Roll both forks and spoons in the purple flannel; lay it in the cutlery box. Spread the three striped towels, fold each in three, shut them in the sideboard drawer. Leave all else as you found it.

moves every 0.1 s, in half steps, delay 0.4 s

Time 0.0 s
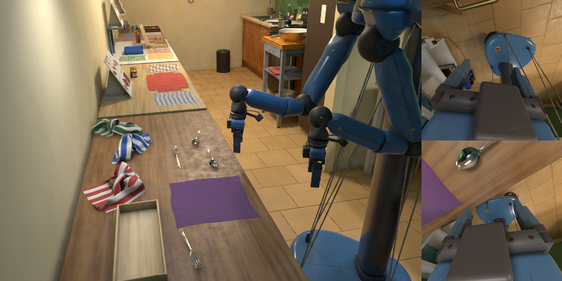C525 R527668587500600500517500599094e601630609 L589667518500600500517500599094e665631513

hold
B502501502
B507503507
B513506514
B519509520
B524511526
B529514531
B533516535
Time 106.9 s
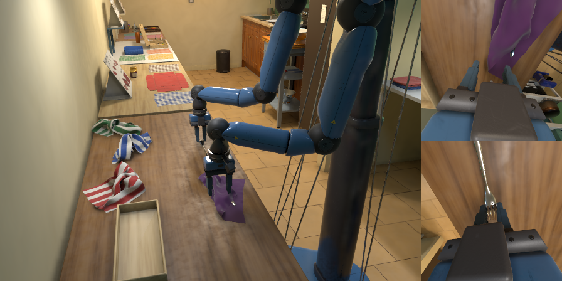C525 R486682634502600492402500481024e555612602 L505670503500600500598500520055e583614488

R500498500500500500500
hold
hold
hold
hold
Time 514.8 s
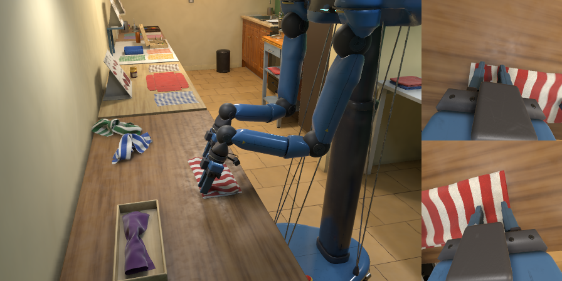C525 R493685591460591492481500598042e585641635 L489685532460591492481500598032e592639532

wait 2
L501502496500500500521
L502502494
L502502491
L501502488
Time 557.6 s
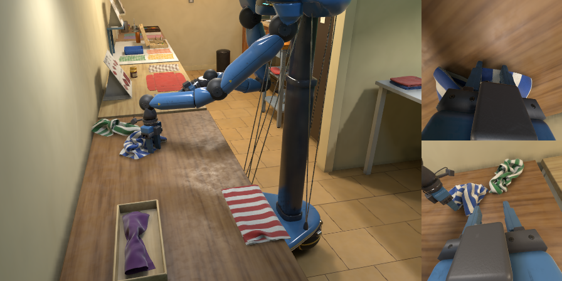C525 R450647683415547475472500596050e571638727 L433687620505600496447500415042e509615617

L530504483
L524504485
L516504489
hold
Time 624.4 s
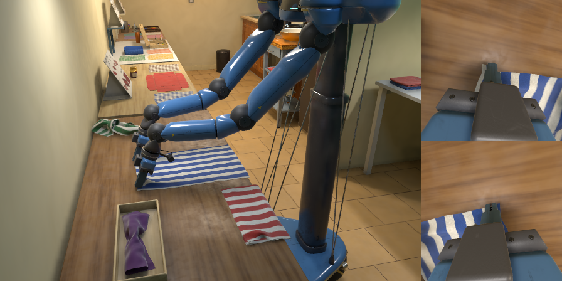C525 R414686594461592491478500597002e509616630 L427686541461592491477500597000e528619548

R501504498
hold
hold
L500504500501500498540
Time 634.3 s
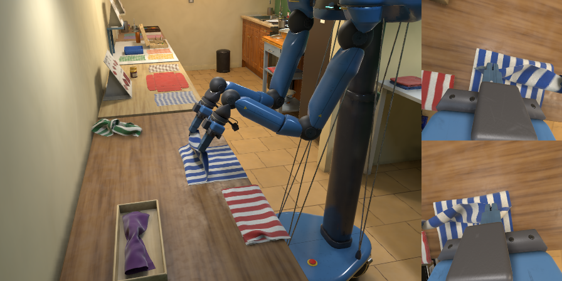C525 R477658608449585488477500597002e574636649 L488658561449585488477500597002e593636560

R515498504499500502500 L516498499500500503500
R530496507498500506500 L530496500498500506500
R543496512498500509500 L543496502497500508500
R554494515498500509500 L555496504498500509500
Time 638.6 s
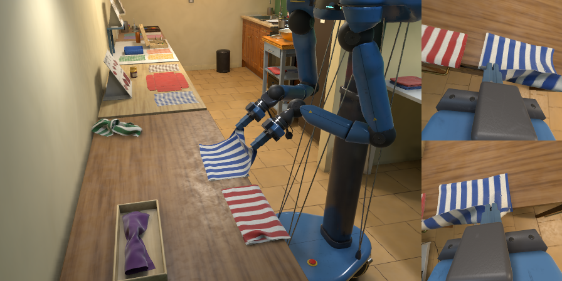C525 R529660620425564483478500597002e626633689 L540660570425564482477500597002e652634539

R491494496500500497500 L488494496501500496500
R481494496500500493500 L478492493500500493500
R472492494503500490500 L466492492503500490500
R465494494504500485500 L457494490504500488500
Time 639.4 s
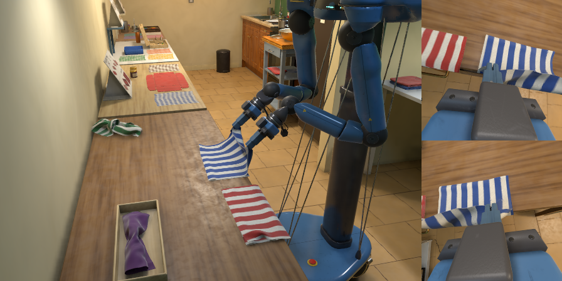C525 R524658619429569484477500597002e623636683 L534659568429569484477500597002e648636545

R457526490502500487500 L456524489502500487500
R459530492502500487500 L457528490504500485500
R459530492504500488500 L457530490504500485500
R460532490504500488500 L456532489504500488500
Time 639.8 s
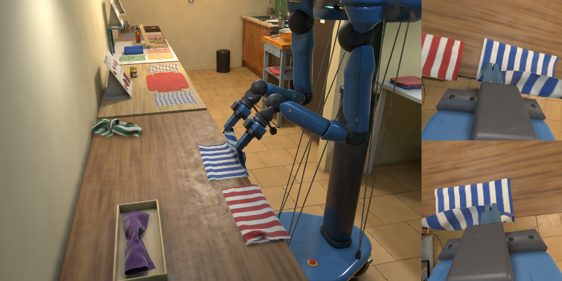C525 R514660617438577485477500597002e614639671 L523660566438577486477500597002e634640553

R460534490502500487500 L457534490503500490500
R459536492503500490500 L459536492503500490500
R462538491503500490500 L460538490503500490500
R466536492503500490500 L464536491503500490500
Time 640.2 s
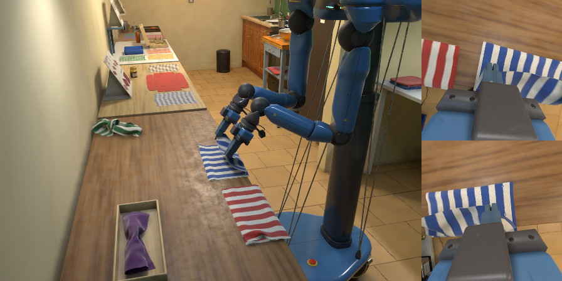C525 R504668615447584488477500597002e601641662 L512668563448584488478500597002e618641557

R472530494503500490500 L470530493502500491500
R478524493500500493500 L476524495500500493500
R481520496500500497500 L481520496
R484518495501500498500 L482518497501500498500
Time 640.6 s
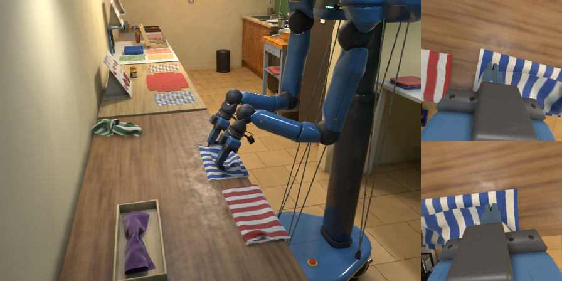C525 R496676613454588489477500597002e593640657 L504676562454588490477500597002e610640558

R486516495501500498500 L485516496501500498500
R490512497500500497500 L488512496500500497500
R493508500500500497500 L492508497500500497500
R496506499 L497504498
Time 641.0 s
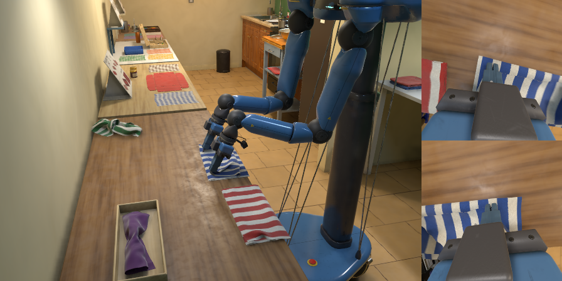C525 R490682612458590490477500597002e585639654 L498682560458590491477500597002e601638559

L500504500
hold
hold
hold
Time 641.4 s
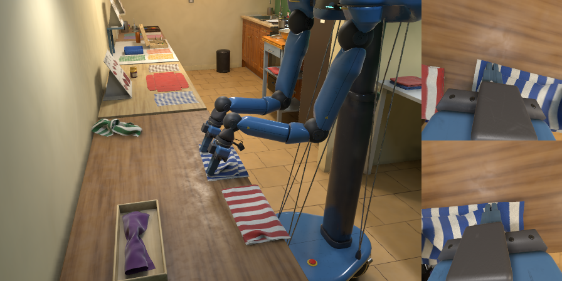C525 R488684611460591490477500597002e583638653 L496684560460591491477500597002e599638559

hold
hold
hold
hold
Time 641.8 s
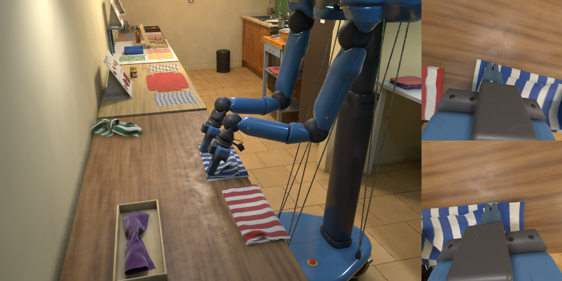C525 R488684611460591490477500597002e583638653 L496684560460591491477500597002e599638559

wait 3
R499500502500500500540 L498500499500500500526
R499500504500500500540 L500500497
R497500508500500500540 L499500494
R496500509500500500540 L498500493
R497500510500500500528 L498498493
R496500512 L499498492
R496500512 L499498492
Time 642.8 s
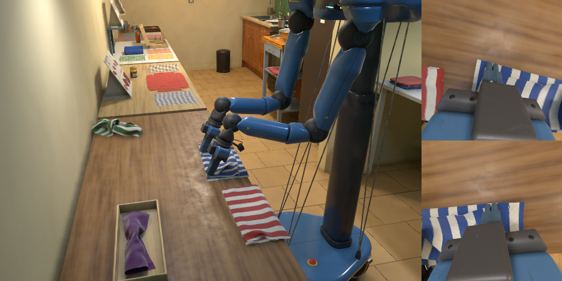C525 R488684612460591490477500597008e583638653 L496684559460591491477500597012e599638558

R497500510 L499500492
R498500509 L498500493
R498498506 L499500494
hold
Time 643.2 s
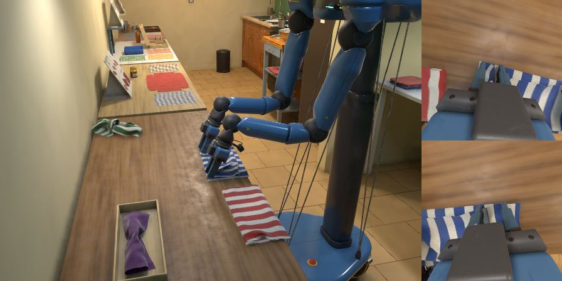C525 R487684614460591490477500597042e583638654 L495684558460591491477500597028e599637558

hold
hold
R501496498500500500490 L502496504500500500503
R502494497500500500490 L504492505
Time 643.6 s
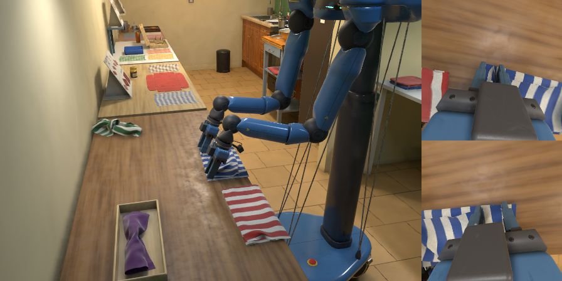C525 R487684616460591490477500597044e583638654 L495684556460591491477500597028e598637558

R503490492500500500490 L508490509
R504490491 L512490514
R507494488500500500492 L517494518
R508498486 L517500520
R506502492 L514504515
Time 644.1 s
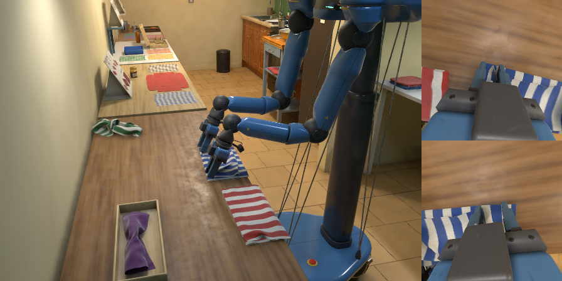C525 R487683615460591490477500597041e583638654 L496683557460591491477500597028e599638558

R504506498 L507504508
R501510498 L503508502
R501510498 L502512501
R501508498 L502510501
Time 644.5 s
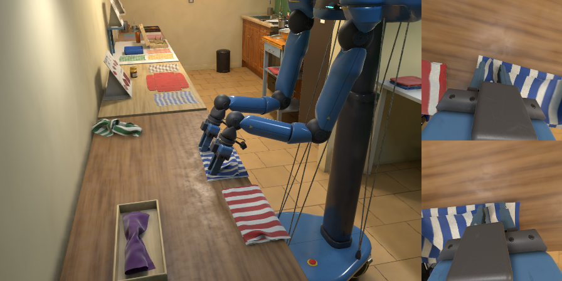C525 R488682613460591491477500597034e583638653 L499682561460591491477500597031e602638559

R502506501 L502506501
R502504501
hold
hold
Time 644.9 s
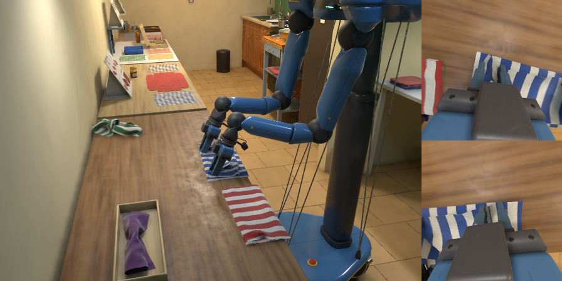C525 R489684612460591490477500597026e583638653 L500685562460591491477500597031e603638559

R499500502500500500538 L500500497500500500520
R499500504
R500500507 L501500496
R497500510 L502500494
R497498510 L502502494
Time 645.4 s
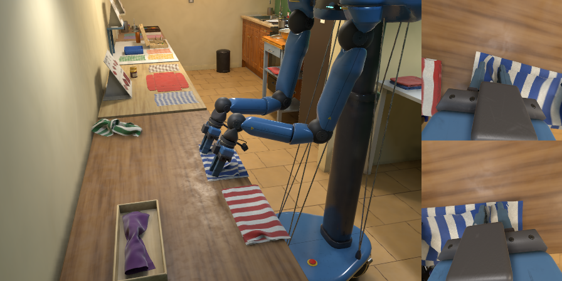C525 R489685613460591490477500597026e584639653 L500685562460591491477500597031e603639559

R497500510 L502502494
R497500510 L500500493
R497500510 L500500493
R498500509
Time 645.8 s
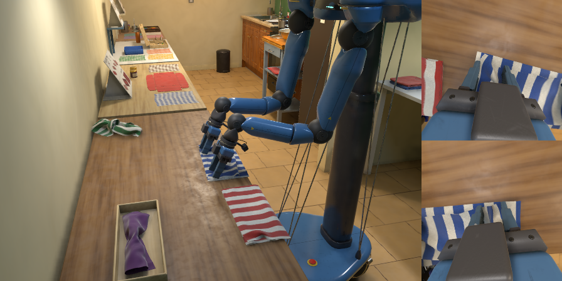C525 R488685614460591490477500597047e584639654 L500685561460591491477500597051e603639558

R499498504 L501500498
L501500498
R499500502
hold
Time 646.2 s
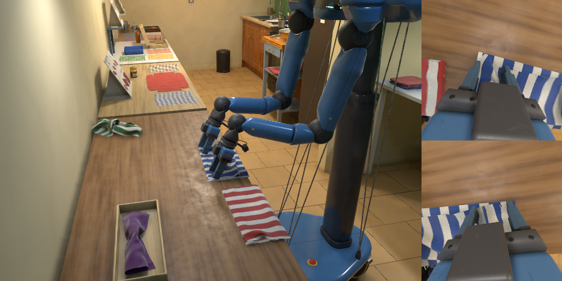C525 R488685617460591490477500597064e584639655 L500685559460591491477500597051e603639558

hold
hold
hold
hold
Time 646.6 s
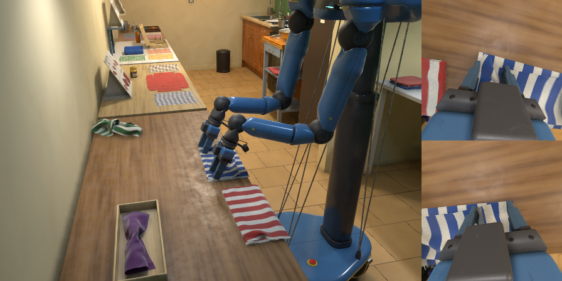C525 R488685617460591490477500597064e584639655 L500685559460591491477500597051e604639558

R498500499
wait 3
R498494499500500500490
R498488496500500500490
R500488487500500500468
R500492480
R499498482
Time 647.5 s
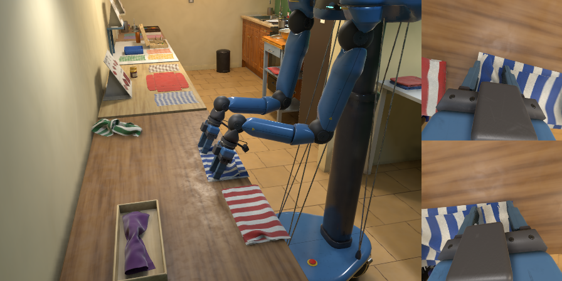C525 R488685617460591490477500597064e584639655 L500685559460591491477500597051e604639558

R500502487
R502506491
R501512496
R500512500
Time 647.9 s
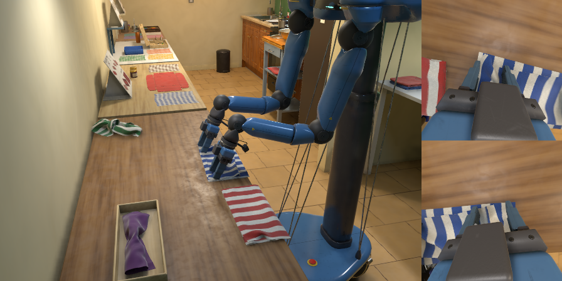C525 R487683615460591490477500597054e583638654 L500685559460591491477500597051e604639558

R500508500
hold
hold
hold
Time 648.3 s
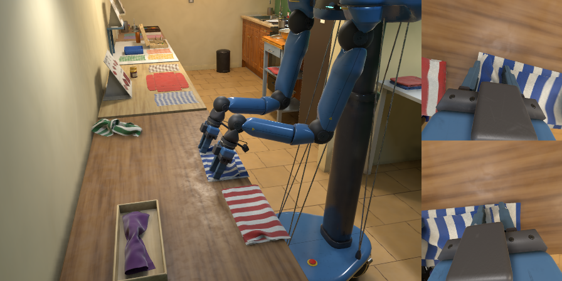C525 R487685612460591491477500597032e582638653 L500685559460591491477500597051e604639558

R499502502500500500530
R500502503
R498502506
R498502509
R498504509
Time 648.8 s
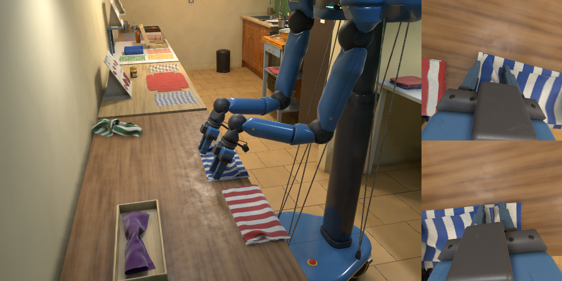C525 R487685613460591490477500597032e582638653 L501685559460591491477500597051e604639558

R498502509
R499502512
R499502512
R498502509
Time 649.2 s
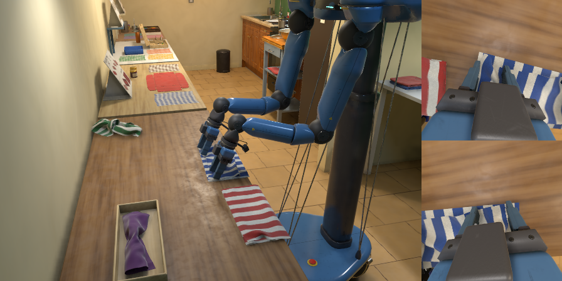C525 R487685614460591490477500597062e583638653 L501685559460591491477500597051e604639558

R500502507
hold
hold
hold
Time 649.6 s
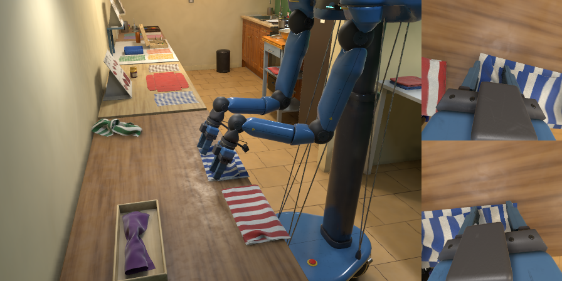C525 R487685615460591490477500597062e583638654 L501685559460591491477500597051e604639558

R500494500 L500494500
R502486501 L500486500
R503472500 L502472501
R509460502501500498500 L508462503501500498500
R520456503501500496500 L521460506501500496500
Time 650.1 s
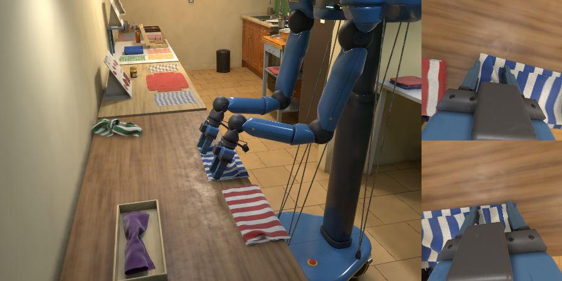C525 R487685616460591490477500597062e583638654 L501685559460591491477500597051e604639558

R534458505502500494500 L530460510502500494500
R546464509503500492500 L539464514502500491500
R554470511502500491500 L547470518502500491500
R557482510502500491500 L548482519502500491500
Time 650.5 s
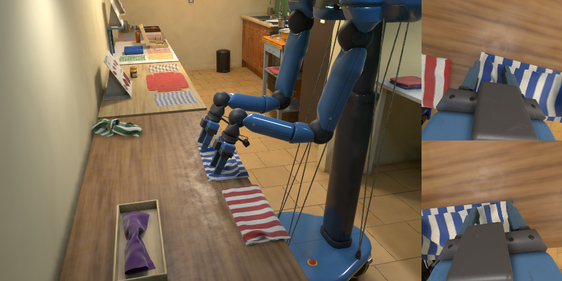C525 R489677616461592491477500597062e583639654 L503677560461592491477500597051e604639558

R554490508502500491500 L547490520502500491500
R552494507502500491500 L544494521502500491500
R549496504503500492500 L541496518503500492500
R536498502502500494500 L530498513502500494500
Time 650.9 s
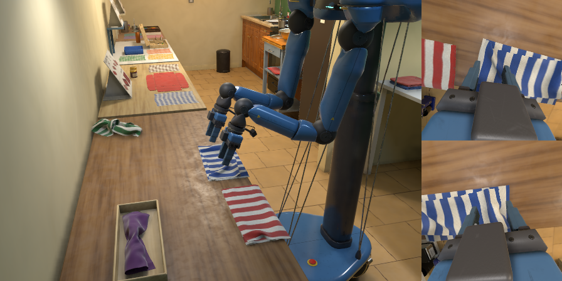C525 R499671618466594492477500597062e587639655 L511671563466594492477500597051e606639558

R522500501501500496500 L518500509501500496500
hold
R503500500 L502500501
hold
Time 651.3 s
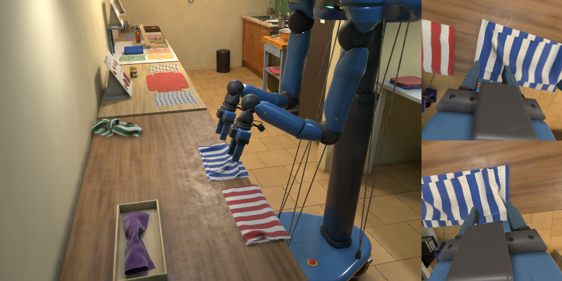C525 R510670619471596493477500597062e593640658 L521670567471596494477500597051e611640558

hold
R498504496500502500488 L497506498500500500489
R493512490 L492512494
R489524482499502502500 L488522489499502502500
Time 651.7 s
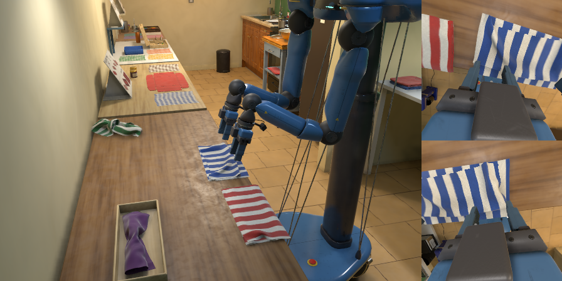C525 R512670619473596494477500597062e594640658 L522670568473596494477500597051e613640558

R486532475 L485532484
R488534473499502504500 L484536485499502504500
R490534477499504504500 L487534488499504504500
R494530485 L493530492
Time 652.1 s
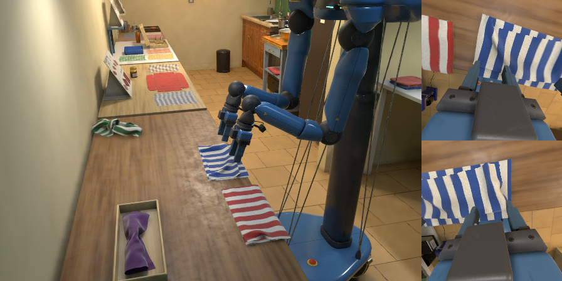C525 R511672618473596494478500598059e594640658 L521672567473596494478500597044e612640558

R498524493499502502500 L495526496
R498522499 L497522498500500503500
R498520499 L498520499
R498516499 L500516500
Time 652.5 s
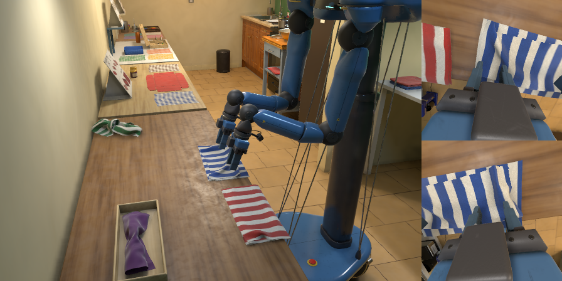C525 R508680612470595494480500598050e592640657 L518680564471595494480500598040e613640558

R498512499 L500512500
R500508500 L500508500
R500504500
R500502500
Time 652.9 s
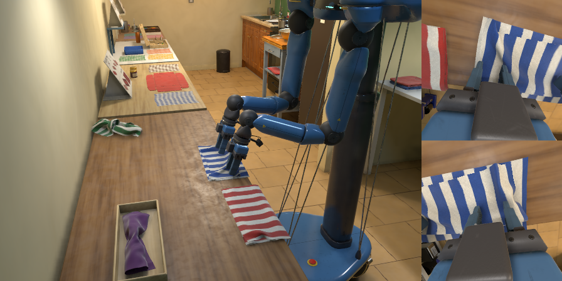C525 R508685612470595494481500598050e593640657 L517685564470595494480500598040e614640558

hold
hold
R504502498 L504504498
R505502496 L506504495
R510502493 L512504491
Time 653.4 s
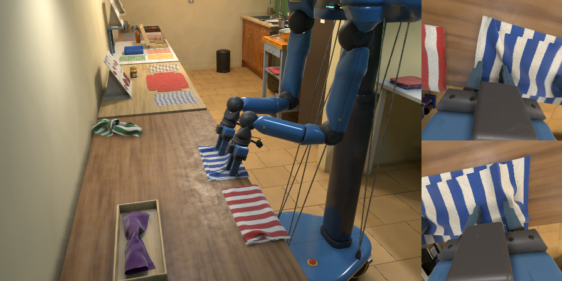C525 R508686612470595494481500598050e593640657 L517686563469595494480500598040e614640558

R516502489 L518504489
R518502486 L522504487
R518502486 L522504487
R518502486 L521504486
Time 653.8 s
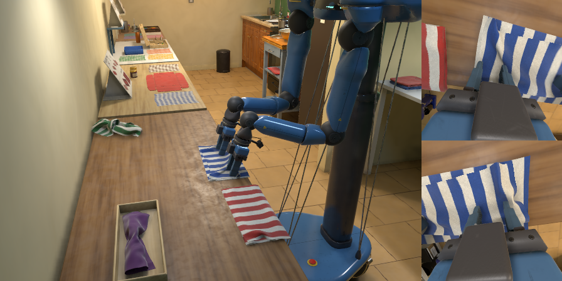C525 R508686611470595494481500598050e593640657 L518685563469595494480500598040e614640558

R518502486 L521504486
R518502486 L521504486
R517502488 L520504487
R513502492 L516504489
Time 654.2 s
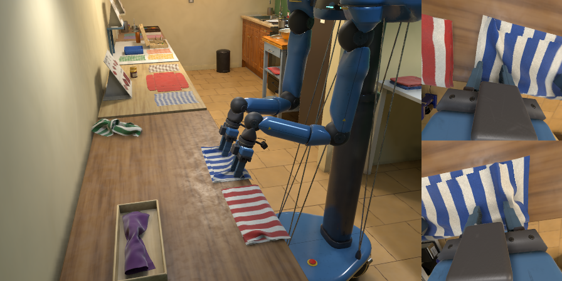C525 R512686609469595494481500598050e594640657 L522685560469595494480500598040e619641557

R509502494 L509504492
hold
hold
L503504500
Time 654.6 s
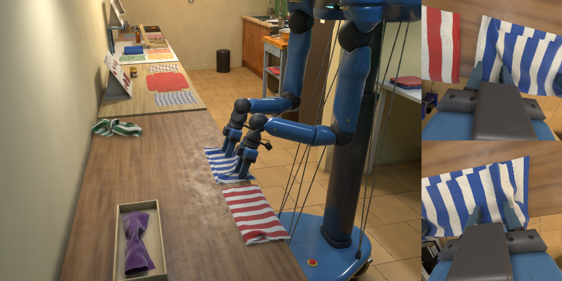C525 R515686606469595494481500598050e596640658 L526685557469595494480500598040e623641557

hold
hold
hold
hold
